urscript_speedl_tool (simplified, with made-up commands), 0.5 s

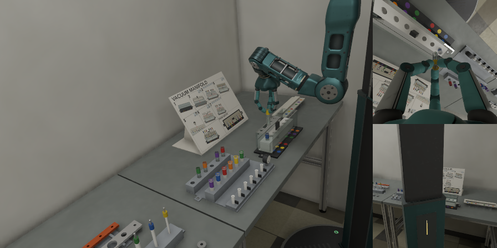R 273 484 1107, -1 100 -1, -56 -1 -83, 10, tips 0 -11 152, 12 7 152, -12 7 152. Base. Camera 674, -6 41 91, 99 15 0

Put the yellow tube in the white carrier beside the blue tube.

speedl(in_tool([0.010, -0.024, 0.086, 0.01, -0.01, 0.15]), a=5)
rq_move(255)
set_thumb([0.000, 0.000, 0.000])
set_index([0.000, 0.000, 0.000])
set_middle([0.000, 0.000, 0.000])
set_base([0.000, 0.000, 0.000])
